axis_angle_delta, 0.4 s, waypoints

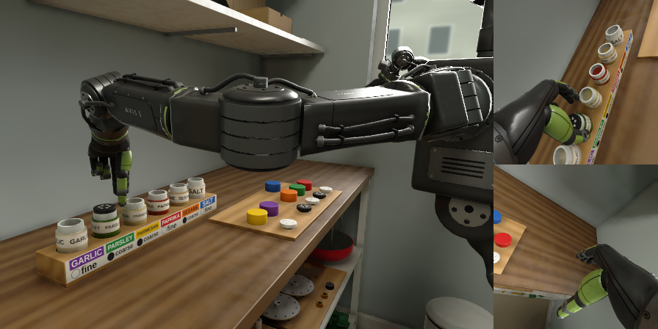R 453 -367 256, 0 -1 -100, 100 0 0, 96, tips 15 -12 123, 21 106 124, 4 106 125, -13 107 122, -28 104 102. L 518 517 129, 1 0 -100, -92 40 0, 62, tips 15 -8 125, 24 -84 125, 7 -85 125, -10 -41 62, -22 -40 56. Base. Camera -132 811 333, 69 -69 -21, -70 -71 2

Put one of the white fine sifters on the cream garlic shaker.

right position: 0.0 0.0 0.0
left position: -4.0 -8.4 -1.3; rotation: -0.02 0.03 -1.00 6.6; thumb: 0.0 0.0 0.0; index: 0.0 -0.1 0.0; middle: 0.0 0.0 0.0; ring: 0.0 0.0 0.3; little: 0.0 0.0 0.2
